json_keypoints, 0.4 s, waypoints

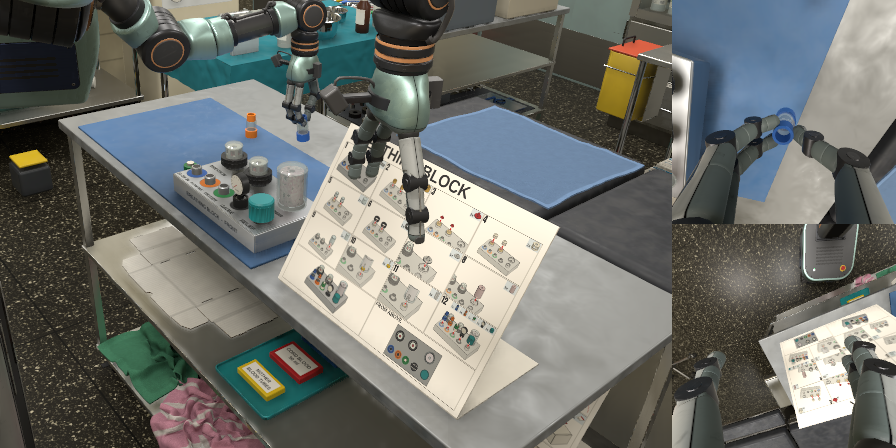R 411 -385 363, 0 0 -100, 0 100 0, 126, tips 0 -75 146, 12 74 147, -12 74 147. L 573 415 120, 1 0 -100, 81 59 1, 12, tips 0 17 145, 12 -13 146, -12 -12 146. Base. Camera 97 -1018 736, 32 80 -51, 94 -34 6
{"right": {"points": [410.9, -385.0, 482.6, 410.6, -458.0, 362.6, 410.6, -311.9, 362.6], "thumb": [0.0, -74.9, 145.6], "index": [11.5, 73.7, 146.7], "middle": [-11.5, 73.7, 146.7]}, "left": {"points": [572.3, 415.2, 239.7, 586.1, 424.7, 119.8, 560.0, 405.7, 119.6], "thumb": [0.0, 16.7, 144.6], "index": [11.5, -12.8, 146.3], "middle": [-11.5, -12.3, 146.1]}, "base": [0.0, 0.0, 0.000]}

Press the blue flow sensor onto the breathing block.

{"right": {"points": [410.0, -385.5, 482.6, 409.9, -458.6, 362.6, 409.9, -312.5, 362.6], "index": [11.5, 73.6, 146.8], "middle": [-11.5, 73.6, 146.8]}, "left": {"points": [489.8, 387.0, 281.3, 497.9, 393.4, 161.3, 481.8, 381.6, 161.3], "thumb": [0.0, -5.9, 133.4], "index": [11.5, 6.1, 137.3], "middle": [-11.5, 7.7, 137.1]}, "base": [-0.1, -0.2, 0.000]}
